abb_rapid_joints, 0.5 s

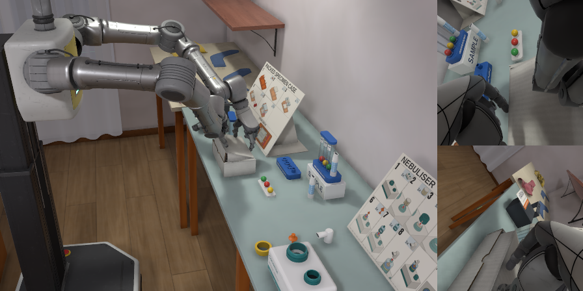R joints 88 41 -121 93 -6 1 64, 645 -16 123, 39 3 -92, -8 100 0, 12, tips 15 30 134, 17 70 135, 7 47 80, -11 43 71. L joints 81 29 -99 74 81 -42 13, 733 51 78, -9 28 -95, -59 76 28, 51, tips 11 -4 133, 17 -96 135, 7 -47 80, -11 -44 71. Torso joints 796. Base. Camera 409 -1562 965, 12 87 -48, 99 -14 0
T_ROB_R: MoveAbsJ [88.2,41.4,-120.6,93.1,-6.4,1.3,63.8], vmax, fine, tool0;
T_ROB_R: g_MoveTo 12.3;
T_ROB_R: Set_thumb [15.2,30.1,134.4];
T_ROB_R: Set_index [16.5,70.2,135.1];
T_ROB_R: Set_middle [6.6,47.1,80.0];
T_ROB_R: Set_ring [-10.7,43.4,71.2];
T_ROB_L: MoveAbsJ [80.9,28.8,-99.5,73.9,81.5,-42.1,13.1], vmax, fine, tool0;
T_ROB_L: g_MoveTo 51.5;
T_ROB_L: Set_thumb [11.0,-3.9,133.3];
T_ROB_L: Set_index [17.0,-95.8,135.3];
T_ROB_L: Set_middle [6.7,-47.4,80.4];
T_ROB_L: Set_ring [-10.6,-43.5,70.9];
Set_torso [796.3];
Set_base [0.0,0.0,0.0];

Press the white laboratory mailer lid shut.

T_ROB_R: MoveAbsJ [86.0,38.3,-121.0,86.5,-3.9,6.8,63.1], vmax, fine, tool0;
T_ROB_R: Set_thumb [14.9,30.1,134.4];
T_ROB_R: Set_index [16.0,69.9,135.0];
T_ROB_R: Set_middle [6.4,47.4,79.4];
T_ROB_R: Set_ring [-10.7,43.4,71.3];
T_ROB_L: MoveAbsJ [80.3,29.7,-99.4,75.0,80.1,-40.6,14.8], vmax, fine, tool0;
T_ROB_L: g_MoveTo 46.5;
T_ROB_L: Set_thumb [12.1,-9.8,134.7];
T_ROB_L: Set_index [16.0,-95.9,135.3];
T_ROB_L: Set_middle [6.7,-47.5,79.7];
T_ROB_L: Set_ring [-10.7,-43.6,70.6];
Set_base [-0.1,0.1,0.0];
